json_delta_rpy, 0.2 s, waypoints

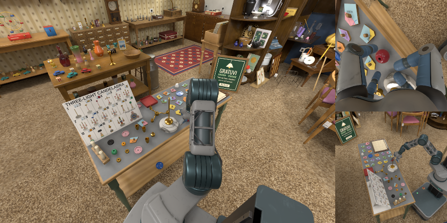R 235 -606 57, 17 -33 -93, 34 90 -26, 60, tips 0 -58 158, 21 0 124, 0 21 124, -57 0 158. Base. Head -59 42. Camera -17 91 800, 38 -63 -68, -85 -52 0

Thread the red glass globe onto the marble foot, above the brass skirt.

{"arm": {"position": {"x": 5.0, "y": -10.9, "z": -5.6}, "rotation": {"roll": -0.1, "pitch": -0.1, "yaw": 0.3}, "thumb": {"thumb_x": 0.0, "thumb_y": -0.6, "thumb_z": 0.0}, "index": {"index_x": -0.6, "index_y": 0.0, "index_z": 0.7}, "middle": {"middle_x": 0.0, "middle_y": 0.2, "middle_z": 0.3}, "ring": {"ring_x": -0.1, "ring_y": 0.0, "ring_z": -0.1}}}
